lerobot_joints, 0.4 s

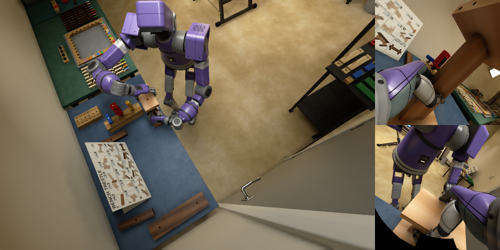R joints 97 37 -62 107 117 -96 -62, 368 -66 1078, 2 0 -100, -72 70 -1, 84, tips 15 0 124, 21 99 126, 4 98 125, -12 98 121. L joints 40 13 -28 80 106 -74 -10, 376 -69 915, -69 -71 -16, -70 71 -12, 13, tips 15 -24 124, 21 -52 126, 5 -51 126, -12 -49 118. Torso joints 461. Base. Camera 864 396 2111, -34 -15 -93, -25 97 -6
{"right_j1.pos": 97.3, "right_j2.pos": 37.2, "right_j3.pos": -61.6, "right_j4.pos": 107.0, "right_j5.pos": 117.3, "right_j6.pos": -95.9, "right_j7.pos": -62.3, "right_grip.pos": 87, "right_thumb_x.pos": 15.2, "right_thumb_y.pos": 0.0, "right_thumb_z.pos": 124.3, "right_index_x.pos": 20.6, "right_index_y.pos": 98.9, "right_index_z.pos": 126.0, "right_middle_x.pos": 4.1, "right_middle_y.pos": 98.3, "right_middle_z.pos": 125.0, "right_ring_x.pos": -12.1, "right_ring_y.pos": 98.2, "right_ring_z.pos": 121.4, "left_j1.pos": 40.4, "left_j2.pos": 13.2, "left_j3.pos": -27.7, "left_j4.pos": 80.1, "left_j5.pos": 106.2, "left_j6.pos": -73.7, "left_j7.pos": -9.8, "left_grip.pos": 14, "left_thumb_x.pos": 14.7, "left_thumb_y.pos": -23.6, "left_thumb_z.pos": 124.4, "left_index_x.pos": 20.6, "left_index_y.pos": -52.2, "left_index_z.pos": 126.2, "left_middle_x.pos": 4.7, "left_middle_y.pos": -51.4, "left_middle_z.pos": 125.6, "left_ring_x.pos": -12.1, "left_ring_y.pos": -49.4, "left_ring_z.pos": 118.5, "t1.pos": 460.5, "forward.pos": 0.0, "left.pos": 0.0, "turn_left.pos": 0.0}

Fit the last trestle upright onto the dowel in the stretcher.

{"right_j1.pos": 95.8, "right_j2.pos": 37.3, "right_j3.pos": -62.6, "right_j4.pos": 107.0, "right_j5.pos": 115.5, "right_j6.pos": -95.4, "right_j7.pos": -63.2, "right_grip.pos": 72, "right_thumb_x.pos": 19.2, "right_thumb_y.pos": 58.1, "right_thumb_z.pos": 111.3, "right_index_x.pos": 19.5, "right_index_y.pos": 66.3, "right_index_z.pos": 127.9, "right_middle_x.pos": 4.1, "right_middle_y.pos": 81.4, "right_middle_z.pos": 125.1, "right_ring_x.pos": -12.2, "right_ring_y.pos": 89.4, "right_ring_z.pos": 122.4, "left_j1.pos": 40.5, "left_j2.pos": 13.2, "left_j3.pos": -27.7, "left_j4.pos": 79.9, "left_j5.pos": 106.1, "left_j6.pos": -73.9, "left_j7.pos": -10.2, "left_grip.pos": 0, "left_thumb_x.pos": 16.1, "left_thumb_y.pos": -76.6, "left_thumb_z.pos": 96.5, "left_index_x.pos": 17.6, "left_index_y.pos": -14.2, "left_index_z.pos": 102.2, "left_middle_x.pos": 4.9, "left_middle_y.pos": -42.3, "left_middle_z.pos": 121.0, "left_ring_x.pos": -10.1, "left_ring_y.pos": -42.4, "left_ring_z.pos": 115.5, "t1.pos": 459.5, "forward.pos": 0.0, "left.pos": 0.0, "turn_left.pos": 0.0}
